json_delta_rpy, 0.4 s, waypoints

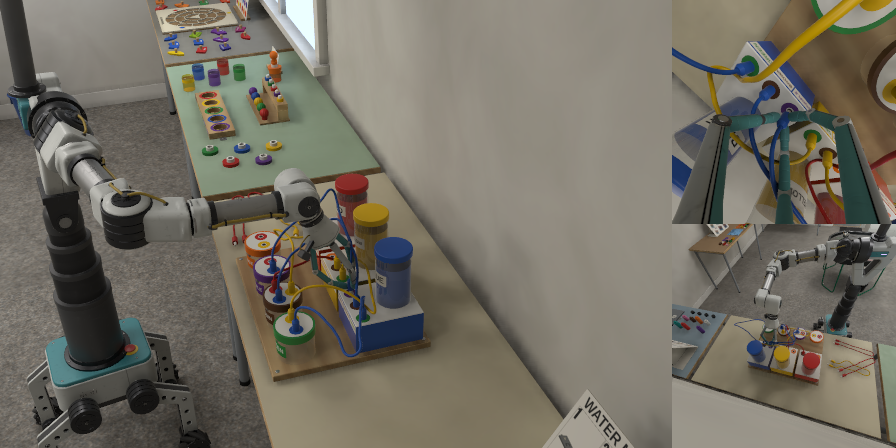R 571 -626 130, 38 -13 -92, -12 98 -19, 12, tips 0 -13 197, 11 7 198, -10 7 197. Base. Camera -43 -1940 1224, 34 77 -54, 91 -42 -3

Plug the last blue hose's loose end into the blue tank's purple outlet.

{"arm": {"position": {"x": -1.4, "y": -0.1, "z": -11.8}, "grip": 0.06, "thumb": {"thumb_x": 0.0, "thumb_y": 19.4, "thumb_z": -7.0}, "index": {"index_x": -24.5, "index_y": -14.1, "index_z": -11.1}, "middle": {"middle_x": 24.4, "middle_y": -15.1, "middle_z": -11.0}}, "base": {"forward": 0.0, "left": -0.2, "turn_left": 0.0}}
